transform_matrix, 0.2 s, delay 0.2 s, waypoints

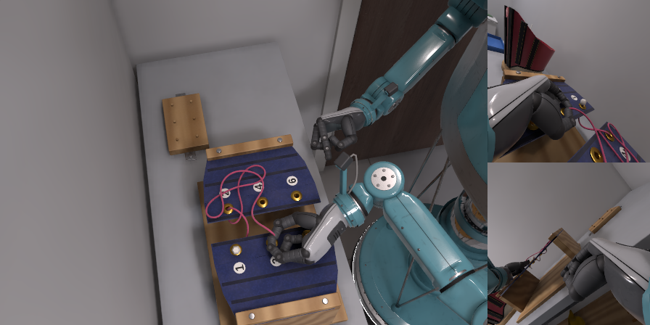R 351 -157 813, 45 89 0, 89 -45 1, 0, tips 21 44 80, 18 47 124, 6 44 74. L 538 19 888, 86 -37 -35, -40 -92 -1, 0, tips 15 -41 105, 20 -49 107, 7 -44 63. Base. Camera 636 326 1674, -11 -51 -85, -97 25 -3
right matrix: -0.005 0.892 0.452 0.351 0.003 -0.452 0.892 -0.157 1.000 0.005 0.000 0.813; gripper: 0.000; thumb: 0.021 0.044 0.080; index: 0.018 0.047 0.124; middle: 0.006 0.044 0.074
left matrix: 0.318 -0.402 0.859 0.538 -0.147 -0.916 -0.374 0.019 0.937 -0.007 -0.351 0.888; gripper: 0.000; thumb: 0.015 -0.041 0.105; index: 0.020 -0.049 0.107; middle: 0.007 -0.044 0.063
base: 0.000 0.000 0.000

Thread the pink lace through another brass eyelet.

right matrix: -0.004 0.892 0.452 0.351 0.003 -0.452 0.892 -0.156 1.000 0.005 -0.001 0.813; thumb: 0.022 0.045 0.081; index: 0.018 0.048 0.125; middle: 0.007 0.043 0.074
left matrix: 0.303 -0.476 0.826 0.536 -0.159 -0.880 -0.448 0.019 0.940 0.005 -0.342 0.888; gripper: 0.015; thumb: 0.017 -0.026 0.107; index: 0.017 -0.068 0.107; middle: 0.006 -0.043 0.073
